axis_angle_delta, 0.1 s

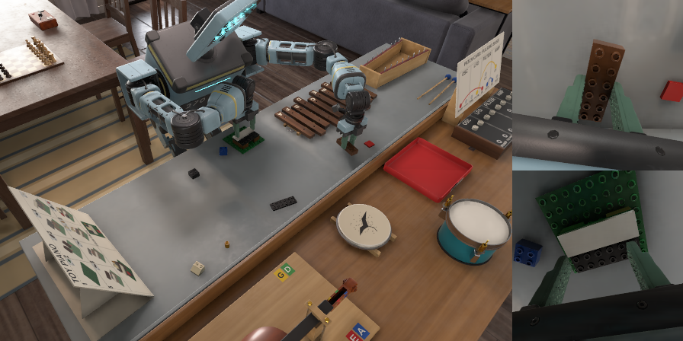R 323 48 67, 1 1 -100, -1 100 1, 68. L 635 328 55, 0 1 -100, 13 99 1, 30. Base. Camera 1292 -659 1039, -55 44 -71, 62 79 0

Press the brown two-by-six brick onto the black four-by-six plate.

right position: 4.8 -1.3 0.1; rotation: 0.00 0.00 -1.00 14.0
left position: -2.1 -1.9 4.5; rotation: -0.04 0.02 -1.00 5.5; gripper: 0.0
